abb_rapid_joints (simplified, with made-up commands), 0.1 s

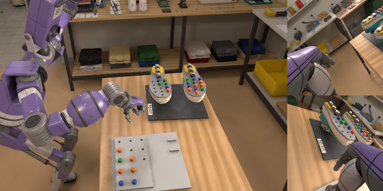R joints 121 76 -73 100 104 -67 -19, 528 -317 126, 2 2 -100, 74 67 3, 23, tips 15 21 124, 15 73 125, 6 44 74, -10 40 66. L joints 159 70 -67 105 95 -110 35, 422 330 358, 0 0 -100, -100 0 0, 96, tips 15 12 123, 21 -106 124, 4 -106 125, -13 -107 122. Torso joints 300. Base. Camera 494 -1205 911, 7 79 -60, 100 -10 -1
T_ROB_R: MoveAbsJ [121.2,76.2,-72.9,100.2,103.7,-67.0,-19.0], v10, fine, tool0;
T_ROB_R: g_MoveTo 22.5;
T_ROB_R: Set_thumb [15.1,20.9,124.3];
T_ROB_R: Set_index [15.2,73.2,125.4];
T_ROB_R: Set_middle [6.3,43.8,74.1];
T_ROB_R: Set_ring [-9.9,40.5,65.8];
T_ROB_L: MoveAbsJ [158.8,70.2,-66.7,104.7,94.6,-110.2,35.2], v10, fine, tool0;
T_ROB_L: g_MoveTo 96.0;
T_ROB_L: Set_thumb [15.1,12.0,123.1];
T_ROB_L: Set_index [21.1,-105.7,124.2];
T_ROB_L: Set_middle [4.0,-106.2,125.3];
T_ROB_L: Set_ring [-12.5,-106.9,121.5];
Set_torso [299.6];
Set_base [0.0,0.0,0.0];

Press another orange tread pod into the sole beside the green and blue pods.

T_ROB_R: MoveAbsJ [116.8,83.8,-73.0,101.7,107.7,-64.3,-26.7], v400, fine, tool0;
T_ROB_R: g_MoveTo 22.0;
T_ROB_R: Set_thumb [14.5,21.0,124.4];
T_ROB_R: Set_index [15.1,72.9,125.4];
T_ROB_R: Set_middle [6.4,43.8,74.6];
T_ROB_R: Set_ring [-10.0,40.5,65.9];
